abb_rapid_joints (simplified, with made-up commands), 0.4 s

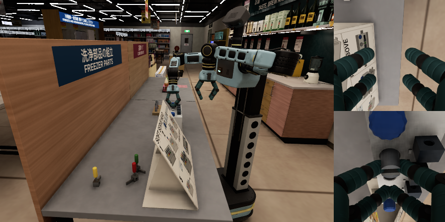R joints 87 35 -101 104 -92 54 87, 459 -9 986, 9 40 -91, -95 30 4, 11, tips 18 -12 129, 19 15 129, -19 5 130, -19 -5 130. L joints 113 75 -100 125 -79 96 -148, 377 282 1122, 0 0 -100, -95 31 0, 35, tips 19 26 131, 19 -25 131, -19 -25 131, -19 25 131. Torso joints 782. Base. Camera 806 1121 1375, -25 -91 -34, -97 26 2
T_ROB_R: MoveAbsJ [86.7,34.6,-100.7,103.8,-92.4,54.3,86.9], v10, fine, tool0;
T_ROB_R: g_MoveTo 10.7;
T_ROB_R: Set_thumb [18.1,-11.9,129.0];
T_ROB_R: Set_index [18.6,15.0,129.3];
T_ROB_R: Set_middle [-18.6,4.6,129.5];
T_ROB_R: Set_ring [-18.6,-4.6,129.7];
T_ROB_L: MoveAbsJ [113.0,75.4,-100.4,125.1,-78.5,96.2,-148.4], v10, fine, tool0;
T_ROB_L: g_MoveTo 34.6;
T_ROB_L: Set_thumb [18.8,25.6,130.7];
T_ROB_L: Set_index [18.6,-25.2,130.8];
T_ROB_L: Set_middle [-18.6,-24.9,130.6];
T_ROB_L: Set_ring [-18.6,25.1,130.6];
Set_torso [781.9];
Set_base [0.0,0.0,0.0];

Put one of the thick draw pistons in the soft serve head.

T_ROB_R: MoveAbsJ [86.1,34.5,-100.9,103.5,-92.5,53.5,86.6], v20, fine, tool0;
T_ROB_R: g_MoveTo 0.0;
T_ROB_R: Set_thumb [18.2,2.2,122.9];
T_ROB_R: Set_index [18.6,-6.9,119.3];
T_ROB_R: Set_middle [-18.6,-16.5,116.5];
T_ROB_R: Set_ring [-18.6,16.4,116.7];
T_ROB_L: MoveAbsJ [113.0,75.1,-100.3,124.6,-78.4,96.3,-148.5], v10, fine, tool0;
T_ROB_L: g_MoveTo 34.4;
T_ROB_L: Set_thumb [18.8,25.5,130.7];
T_ROB_L: Set_index [18.6,-25.0,130.8];
T_ROB_L: Set_middle [-18.6,-25.1,130.6];
T_ROB_L: Set_ring [-18.6,25.2,130.5];
Set_torso [780.8];
Set_base [-0.1,0.1,0.0];
